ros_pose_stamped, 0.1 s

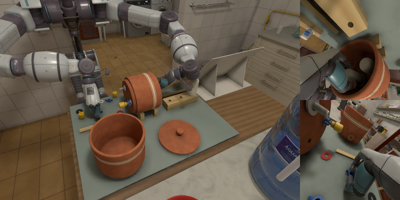R 679 -15 17, 1 0 -100, 97 -24 1, 8, tips 25 37 133, 27 75 135, 9 55 79. L 711 251 156, -14 -98 12, 61 1 79, 41, tips 22 -28 153, 30 -88 154, 6 -90 154. Base. Camera 1372 -52 656, -68 35 -64, 44 90 2
right_pose: {position: {x: 0.6788, y: -0.0151, z: 0.0172}, orientation: {x: 0.788, y: 0.615, z: 0.004, w: 0.002}}
right_gripper: {position: 0.0078}
right_thumb: {thumb_x: 0.0245, thumb_y: 0.0367, thumb_z: 0.1329}
right_index: {index_x: 0.0265, index_y: 0.0748, index_z: 0.1354}
right_middle: {middle_x: 0.0089, middle_y: 0.0551, middle_z: 0.0795}
left_pose: {position: {x: 0.7108, y: 0.2506, z: 0.1557}, orientation: {x: 0.644, y: 0.164, z: -0.287, w: 0.690}}
left_gripper: {position: 0.0406}
left_thumb: {thumb_x: 0.0221, thumb_y: -0.0279, thumb_z: 0.1528}
left_index: {index_x: 0.0305, index_y: -0.0879, index_z: 0.1543}
left_middle: {middle_x: 0.0063, middle_y: -0.0900, middle_z: 0.1542}
base: {forward: 0.0000, left: 0.0000, turn_left: 0.000}

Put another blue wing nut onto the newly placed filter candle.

right_pose: {position: {x: 0.6788, y: -0.0151, z: 0.0432}, orientation: {x: 0.788, y: 0.616, z: 0.004, w: 0.002}}
right_gripper: {position: 0.0000}
right_thumb: {thumb_x: 0.0251, thumb_y: 0.0430, thumb_z: 0.1308}
right_index: {index_x: 0.0275, index_y: 0.0686, index_z: 0.1329}
right_middle: {middle_x: 0.0089, middle_y: 0.0549, middle_z: 0.0795}
left_pose: {position: {x: 0.7106, y: 0.2506, z: 0.1563}, orientation: {x: 0.644, y: 0.164, z: -0.287, w: 0.690}}
left_gripper: {position: 0.0255}
left_thumb: {thumb_x: 0.0245, thumb_y: -0.0553, thumb_z: 0.1454}
left_index: {index_x: 0.0295, index_y: -0.0699, index_z: 0.1494}
left_middle: {middle_x: 0.0064, middle_y: -0.0790, middle_z: 0.1505}
base: {forward: -0.0001, left: 0.0000, turn_left: 0.000}
